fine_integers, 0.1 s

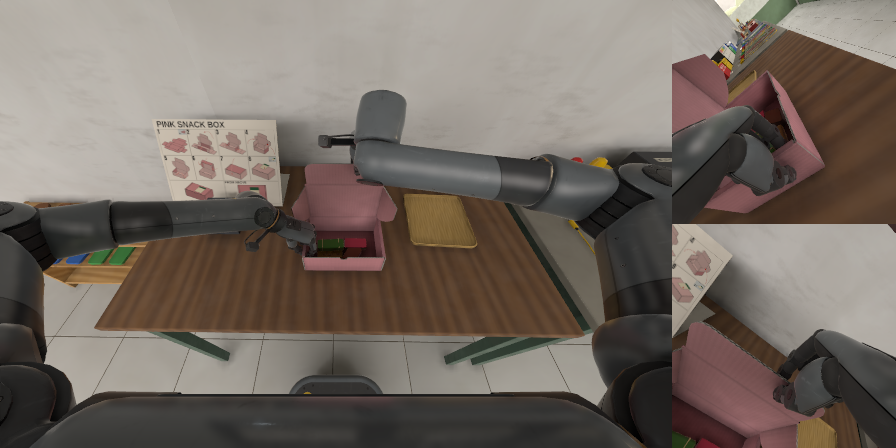R 588 -54 1067, 9 -1 -100, 100 -2 9, 0, tips 17 41 123, 24 55 124, 6 44 67, -13 40 59. L 489 92 834, 2 -4 -100, -5 100 -4, 0, tips 16 -36 124, 24 -56 123, 6 -46 61, -13 -42 57. Base. Head 0 52. Camera 122 1 1427, 62 0 -78, 0 -100 0
58754,-5351,106677,21924,21576,882,0,1680,4142,12270,2424,5526,12408,560,4406,6744,-1324,4008,5945,48854,9246,83360,-756,31219,-575,0,1616,-3603,12359,2435,-5619,12337,560,-4553,6073,-1350,-4228,5686,0,0,0,1,8993

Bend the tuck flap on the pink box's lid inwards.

59948,-5338,106269,21197,20944,2212,0,1898,5650,11689,2339,4047,11757,560,4405,6492,-1321,4057,5835,48623,9279,81757,-742,31418,-536,0,1879,-5196,11858,2383,-4768,12058,560,-4435,6373,-1326,-4149,5730,0,-2,1,-5,8996
